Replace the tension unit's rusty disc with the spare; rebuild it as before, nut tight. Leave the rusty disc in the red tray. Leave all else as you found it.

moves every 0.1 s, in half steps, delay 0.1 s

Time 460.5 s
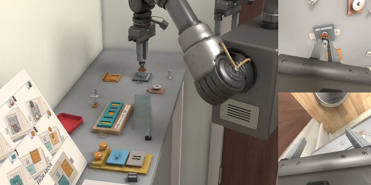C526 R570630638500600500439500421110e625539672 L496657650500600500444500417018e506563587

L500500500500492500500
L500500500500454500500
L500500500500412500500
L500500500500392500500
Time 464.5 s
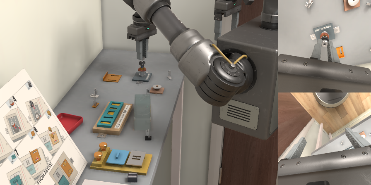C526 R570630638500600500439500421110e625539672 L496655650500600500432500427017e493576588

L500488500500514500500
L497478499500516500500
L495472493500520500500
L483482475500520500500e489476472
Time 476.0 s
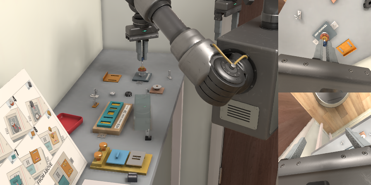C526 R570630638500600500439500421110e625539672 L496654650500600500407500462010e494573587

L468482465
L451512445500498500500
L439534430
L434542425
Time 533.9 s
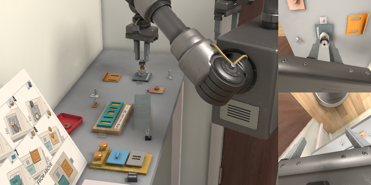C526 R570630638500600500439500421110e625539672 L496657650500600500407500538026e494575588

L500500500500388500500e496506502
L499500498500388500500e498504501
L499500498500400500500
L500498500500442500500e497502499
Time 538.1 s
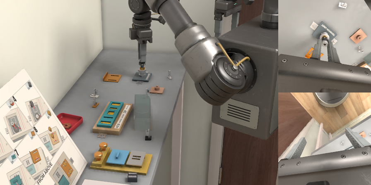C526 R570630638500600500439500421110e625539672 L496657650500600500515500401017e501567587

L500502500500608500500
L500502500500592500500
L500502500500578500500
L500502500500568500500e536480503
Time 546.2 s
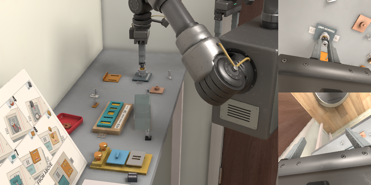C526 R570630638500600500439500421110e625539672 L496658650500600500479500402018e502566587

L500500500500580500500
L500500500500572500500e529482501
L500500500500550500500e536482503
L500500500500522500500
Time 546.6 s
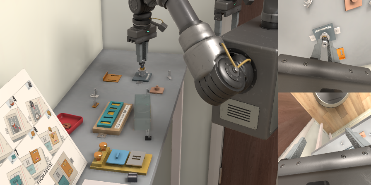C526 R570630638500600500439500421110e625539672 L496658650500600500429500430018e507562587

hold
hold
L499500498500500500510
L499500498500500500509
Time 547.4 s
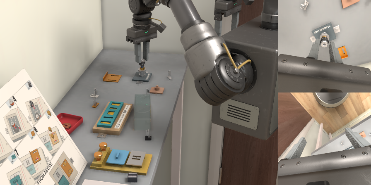C526 R570630638500600500439500421110e625539672 L496658650500600500425500433027e510561587

L502500499500426500500
L500500500500396500500e462520496
L498500501500388500500e450532499
L498500501500388500500
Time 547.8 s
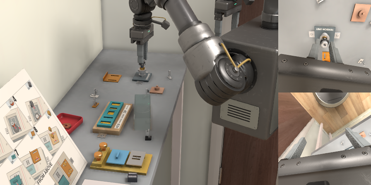C526 R570630638500600500439500421110e625539672 L497658650500600500472500404027e506563587

L500500500500388500500
L502500499500386500500
L502500499500386500500
L500500500500386500500
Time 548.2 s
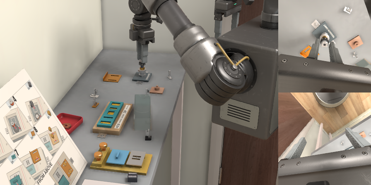C526 R570630638500600500439500421110e625539672 L497658650500600500552500415027e499569587

L498500501500386500500
L499500498500386500500
L500500500500388500500e488516503
L500500500500386500500
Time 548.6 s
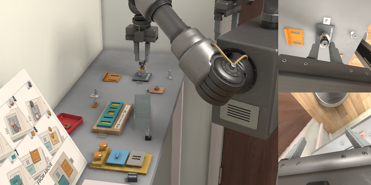C526 R570630638500600500439500421110e625539672 L496658650500600500598500482027e494574588

L502500499500388500500e497508503
L500500500500386500500e499504503
L500500500500386500500e503498501
L500500500500386500500e503496501
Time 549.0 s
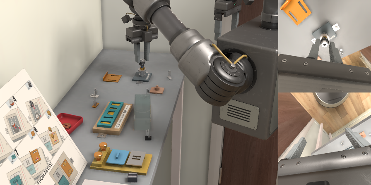C526 R570630638500600500439500421110e625539672 L496658650500600500580500560027e493576588

L500500500500386500500e501500502
L500498500500386500500e501500502
L500500500500386500500e502500499
L500500500500386500500e502498499
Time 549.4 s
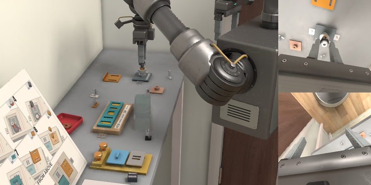C526 R570630638500600500439500421110e625539672 L496658650500600500509500600027e493576588

L502500499500388500500e500500500
L499498498500386500500e500498500
L499500498500386500500e498502501
L500500500500386500500e501500502
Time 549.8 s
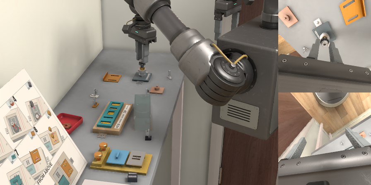C526 R570630638500600500439500421110e625539672 L496658650500600500432500574027e493576588

L500500500500386500500e501502502
L500500500500386500500e500502500
L500500500500386500500e500500500
L500500500500386500500e498504501
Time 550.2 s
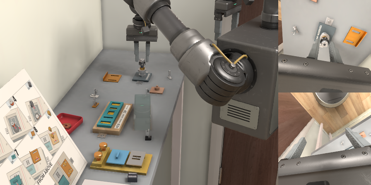C526 R570630638500600500439500421110e625539672 L496658650499600500400499500027e493576588

L500500500500386500500e497504499
L500500500500414500500
L502500499500460500500
L502500499
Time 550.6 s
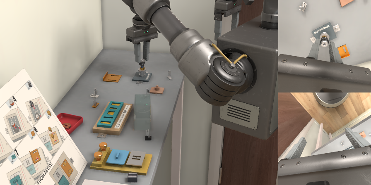C526 R570630638500600500439500421110e625539672 L496658650499600500423499436027e493577589

hold
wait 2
L500500500500500500473
hold
hold
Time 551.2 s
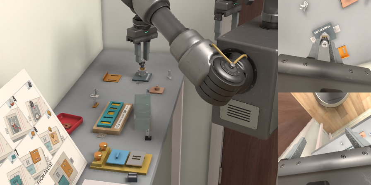C526 R570630638500600500439500421110e625539672 L496658650500600500424499435027e493577589

hold
L502500499500510500500
L502500499500552500500
L500500500499592498500e513478495
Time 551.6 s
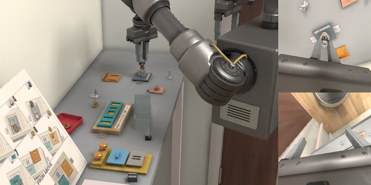C526 R570630638500600500439500421110e625539672 L496658650499600500422499437018e493577589

L500500500499610498500
L500500500500614500500
L500500500500612500500
L500500500499612498500e522476495
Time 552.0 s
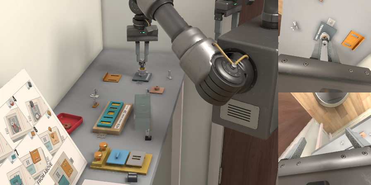C526 R570630638500600500439500421110e625539672 L496658650500600500401500516018e496571587

L500500500499614498500
L500500500500614500500
L500500500500614500500e508492499
L500500500500612500500e503498501
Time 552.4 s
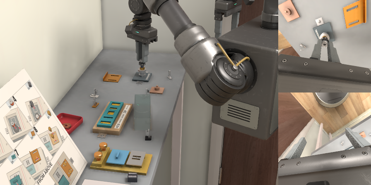C526 R570630638500600500439500421110e625539672 L496658650500600500438500578018e500568587

L500500500500614500500e501500502
L500500500500614500500e501502502
L500500500500614500500e501500502
L500500500500614500500e498502501
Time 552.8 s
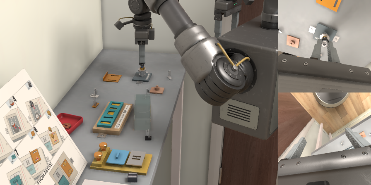C526 R570630638500600500439500421110e625539672 L496658650500600500515500599018e500568587

L500500500500614500500e498502501
L500500500500614500500e500502500
L500500500500614500500e501500502
L500500500500614500500e503498501
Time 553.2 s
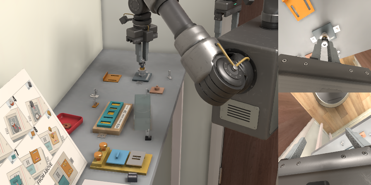C526 R570630638500600500439500421110e625539672 L496658650500600500584500555018e500568587

L500502500500616500500e503498501
L500502500500616500500e500500500
L500502500500618500500e500500500
L500502500500618500500e502500499
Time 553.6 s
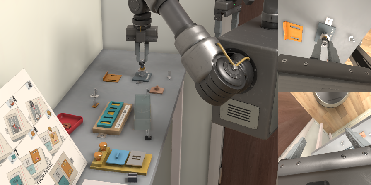C526 R570630638500600500439500421110e625539672 L496658650500600500597500477018e500568587

L500502500500618500500e499500498
L500502500500618500500e497502499
L500502500500620500500e497500499
L500502500500620500500
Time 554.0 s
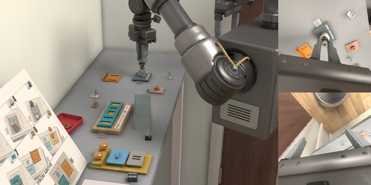C526 R570630638500600500439500421110e625539672 L496658650500600500549500413018e500568587

L500502500500618500500
L500502500500614500500
L500500500500600500500
L500500500500580500500
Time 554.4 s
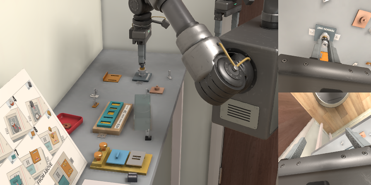C526 R570630638500600500439500421110e625539672 L496658650500600500468500405018e503565587

L500502500500572500500e536482503
L500500500500550500500e539482505
L502500499498524501500
hold
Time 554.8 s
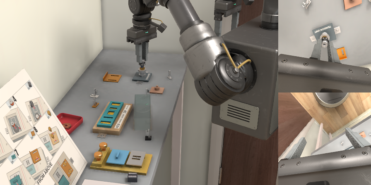C526 R570630638500600500439500421110e625539672 L496658650500600501428500431018e509562587

hold
L500500500500502500510
L500500500500502500509
hold
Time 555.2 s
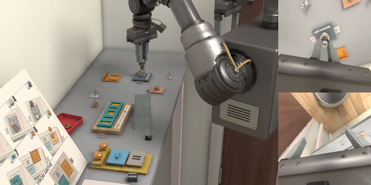C526 R570630638500600500439500421110e625539672 L496658650500600500426500433018e510561588

hold
L499500498
hold
hold
hold
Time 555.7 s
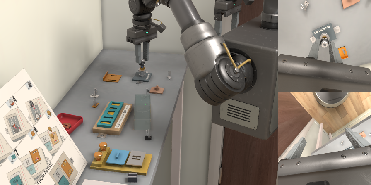C526 R570630638500600500439500421110e625539672 L496658650500600500426500433027e510561588

L500500500500460500500
L500500500500420500500
L500500500500402500500e464520497
L500498500500402500500e455528497
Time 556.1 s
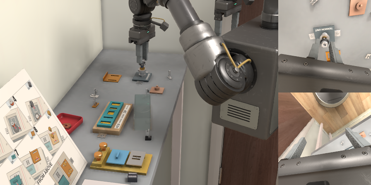C526 R570630638500600500439500421110e625539672 L496658650500600500455500411027e508562587

L498498501500402500500
L499500498500402500500
L502498499500404500500
L502498499500410500500
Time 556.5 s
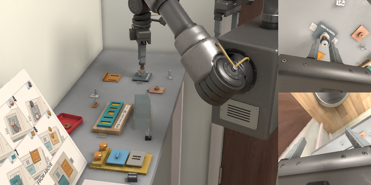C526 R570630638500600500439500421110e625539672 L496658650500600500525500403027e501567587

L500500500500442500500
L500502500500478500500
hold
hold
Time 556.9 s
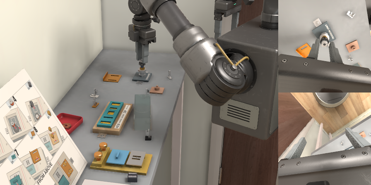C526 R570630638500600500439500421110e625539672 L496658650500600500557500418027e498570587

L500498500500502500473
hold
L500500500500500500500
hold
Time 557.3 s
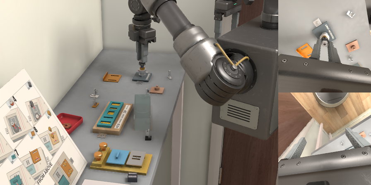C526 R570630638500600500439500421110e625539672 L496658650500600500556500417018e498570587

L500500500500506500500
L500500500500540500500
L500500500500578500500
L500500500500598500500
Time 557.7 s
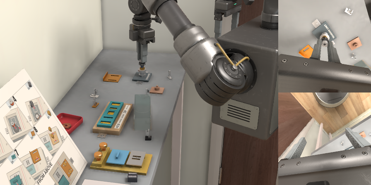C526 R570630638500600500439500421110e625539672 L496658650500600500541500409018e499569587

L500500500500600500500
L500500500500602500500
L502500499500602500500
L500500500500592500500
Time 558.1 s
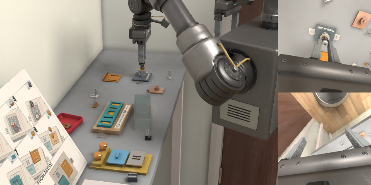C526 R570630638500600500439500421110e625539672 L496658650500600500471500404018e503565587

L500500500500580500500
L500500500500566500500e536480504
L500500500500540500500
L500500500500516500500
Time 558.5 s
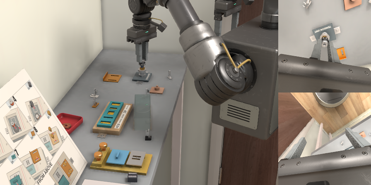C526 R570630638500600500439500421110e625539672 L496658650500600500428500431018e508562587

hold
hold
L500500500500502500510
L500500500500502500509
hold
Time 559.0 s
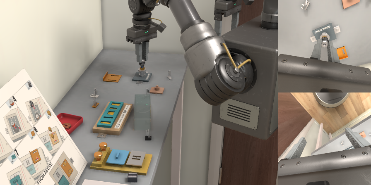C526 R570630638500600500439500421110e625539672 L496658650500600500426500432018e510561587

hold
hold
hold
L499496498500496500540
L499492498500492500540
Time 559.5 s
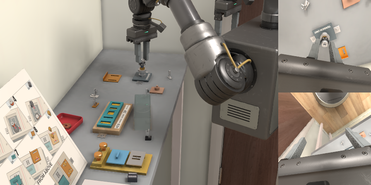C526 R570630638500600500439500421110e625539672 L496658650500600500426500433027e510561587

L500484500500484500540
L500476500500476500540
L502468499500470500540
L504462498500468500540
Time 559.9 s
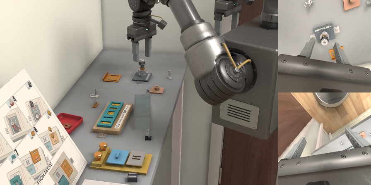C526 R570630638500600500439500421110e625539672 L496654650500600500436500423067e510560586

L508448492500466500536
L514436488500466500500
L516438487500472500500
L514448488500478500500
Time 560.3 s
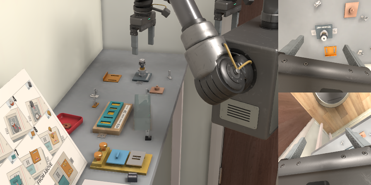C526 R570630638500600500439500421110e625539672 L498644649500600500454500411110e511556582

L510462492500484500500
L505478496500490500500
L501492497
hold
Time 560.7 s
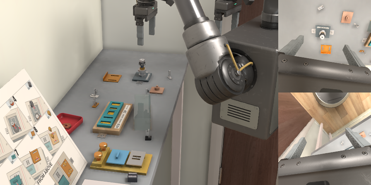C526 R570630638500600500439500421110e625539672 L500636647500600500466500406110e513552579

hold
hold
hold
hold
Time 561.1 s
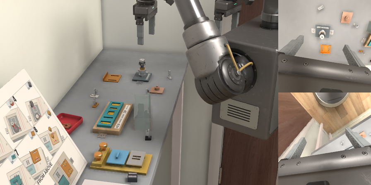C526 R570630638500600500439500421110e625539672 L500635647500600500466500406110e514552579

hold
hold
hold
hold
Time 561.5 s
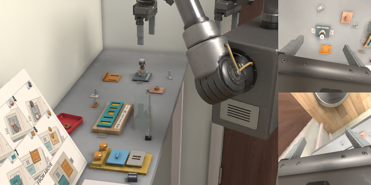C526 R570630638500600500439500421110e625539672 L500635647500600500466500406110e514552579

done
